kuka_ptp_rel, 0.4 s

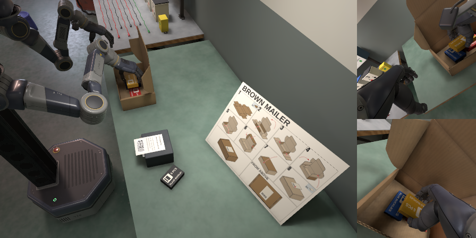R joints 8 69 -79 88 33 -89 73, 522 38 73, -1 -1 -100, 100 0 -1, 50, tips 15 14 124, 21 79 125, 4 80 125, -12 79 121, -28 76 109. L joints 41 32 -26 127 24 -116 5, 418 266 141, 0 0 -100, -100 0 0, 73, tips 15 -3 124, 21 -91 125, 4 -91 125, -13 -91 121, -27 -92 108. Torso joints 499. Base. Camera 483 -892 838, 19 61 -77, 95 -30 0

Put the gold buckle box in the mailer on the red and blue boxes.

R: PTP_REL {A1 -0.05, A2 -2.28, A3 -1.54, A4 -1.51, A5 -2.22, A6 2.41, A7 0.50}
R: GRIP(49.4)
R: SET_thumb({thumb_x 0.0, thumb_y -13.9, thumb_z 1.0})
R: SET_index({index_x 0.2, index_y 8.7, index_z 0.3})
R: SET_middle({middle_x 0.0, middle_y 4.1, middle_z 0.3})
R: SET_ring({ring_x 0.3, ring_y 2.7, ring_z -0.2})
L: PTP_REL {A1 0.08, A2 -0.04, A3 0.05, A4 -0.01, A5 0.06, A6 0.03, A7 -0.08}
L: GRIP(73.3)
